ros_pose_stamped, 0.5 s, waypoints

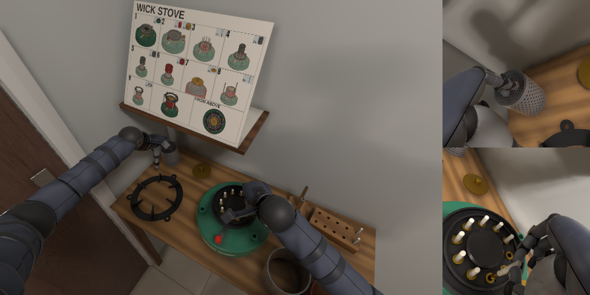R 466 -10 171, 9 3 -100, 94 32 10, 0, tips 17 35 106, 19 54 108, 7 44 69, -10 41 61, -22 40 55. L 644 347 132, 0 0 -100, -100 4 0, 94, tips 15 8 124, 24 -102 126, 6 -102 126, -10 -40 66, -22 -39 60. Base. Camera 129 14 770, 68 12 -72, 18 -98 0
right_pose: {position: {x: 0.4658, y: -0.0099, z: 0.1707}, orientation: {x: 0.580, y: 0.813, z: 0.039, w: 0.028}}
right_gripper: {position: 0.0000}
right_thumb: {thumb_x: 0.0175, thumb_y: 0.0351, thumb_z: 0.1062}
right_index: {index_x: 0.0188, index_y: 0.0540, index_z: 0.1079}
right_middle: {middle_x: 0.0067, middle_y: 0.0439, middle_z: 0.0688}
right_ring: {ring_x: -0.0099, ring_y: 0.0410, ring_z: 0.0610}
right_little: {little_x: -0.0217, little_y: 0.0403, little_z: 0.0554}
left_pose: {position: {x: 0.6438, y: 0.3471, z: 0.1320}, orientation: {x: 0.693, y: -0.721, z: 0.001, w: 0.000}}
left_gripper: {position: 0.0944}
left_thumb: {thumb_x: 0.0152, thumb_y: 0.0078, thumb_z: 0.1243}
left_index: {index_x: 0.0241, index_y: -0.1015, index_z: 0.1257}
left_middle: {middle_x: 0.0059, middle_y: -0.1015, middle_z: 0.1255}
left_ring: {ring_x: -0.0099, ring_y: -0.0400, ring_z: 0.0661}
left_little: {little_x: -0.0215, little_y: -0.0390, little_z: 0.0597}
base: {forward: 0.0000, left: 0.0000, turn_left: 0.000}

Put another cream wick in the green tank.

right_pose: {position: {x: 0.4659, y: -0.0095, z: 0.1617}, orientation: {x: 0.580, y: 0.813, z: 0.040, w: 0.028}}
right_gripper: {position: 0.0005}
right_thumb: {thumb_x: 0.0179, thumb_y: 0.0376, thumb_z: 0.1053}
right_index: {index_x: 0.0187, index_y: 0.0516, index_z: 0.1067}
right_middle: {middle_x: 0.0066, middle_y: 0.0439, middle_z: 0.0691}
right_ring: {ring_x: -0.0100, ring_y: 0.0408, ring_z: 0.0611}
right_little: {little_x: -0.0214, little_y: 0.0403, little_z: 0.0554}
left_gripper: {position: 0.0940}
left_thumb: {thumb_x: 0.0153, thumb_y: 0.0079, thumb_z: 0.1248}
left_index: {index_x: 0.0237, index_y: -0.1010, index_z: 0.1255}
left_middle: {middle_x: 0.0059, middle_y: -0.1022, middle_z: 0.1254}
left_ring: {ring_x: -0.0107, ring_y: -0.0401, ring_z: 0.0662}
left_little: {little_x: -0.0213, little_y: -0.0391, little_z: 0.0597}
base: {forward: -0.0001, left: 0.0000, turn_left: 0.000}
